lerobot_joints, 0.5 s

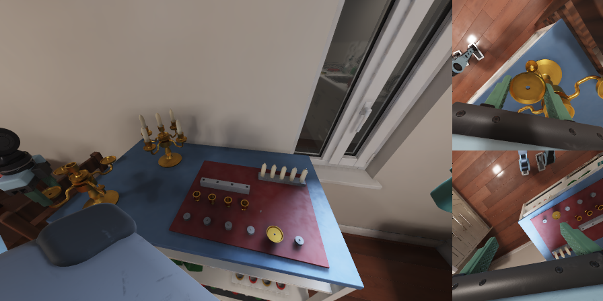R joints 139 34 -67 109 127 -115 88, 335 -147 480, 0 0 -100, 0 100 0, 110. L joints 94 127 -86 102 98 -77 -62, 146 693 184, 3 1 -100, 60 80 2, 57. Torso joints 450. Base. Head 30 36. Camera 163 44 590, 70 40 -59, 50 -87 0
{"right_j1.pos": 138.6, "right_j2.pos": 34.3, "right_j3.pos": -67.2, "right_j4.pos": 109.2, "right_j5.pos": 127.2, "right_j6.pos": -115.0, "right_j7.pos": 88.3, "right_grip.pos": 100, "left_j1.pos": 94.4, "left_j2.pos": 127.0, "left_j3.pos": -86.3, "left_j4.pos": 102.0, "left_j5.pos": 98.4, "left_j6.pos": -76.8, "left_j7.pos": -62.2, "left_grip.pos": 51, "t1.pos": 450.3, "forward.pos": 0.0, "left.pos": 0.0, "turn_left.pos": 0.0, "pan.pos": 30.1, "tilt.pos": 36.4}

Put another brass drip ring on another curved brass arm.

{"right_j1.pos": 138.6, "right_j2.pos": 34.3, "right_j3.pos": -67.2, "right_j4.pos": 109.2, "right_j5.pos": 127.1, "right_j6.pos": -115.0, "right_j7.pos": 88.3, "right_grip.pos": 100, "left_j1.pos": 94.9, "left_j2.pos": 127.9, "left_j3.pos": -87.0, "left_j4.pos": 100.8, "left_j5.pos": 99.1, "left_j6.pos": -76.3, "left_j7.pos": -64.5, "left_grip.pos": 42, "t1.pos": 450.3, "forward.pos": 0.1, "left.pos": 0.0, "turn_left.pos": 0.0, "pan.pos": 30.1, "tilt.pos": 36.4}
